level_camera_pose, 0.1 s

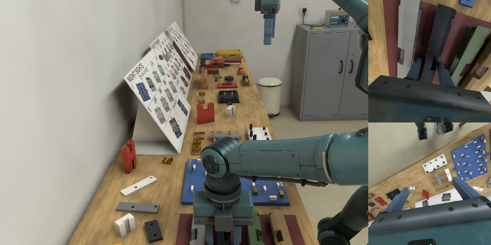R 250 168 985, 0 100 0, -32 0 -95, 110. L 52 498 491, 0 100 0, 100 0 -8, 41. Base. Camera 510, -2 41 91, 100 6 0
R562542496500600500468500405110 L513624373500600500600500492041 B500500500

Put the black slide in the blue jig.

L513625373500600500600500492001
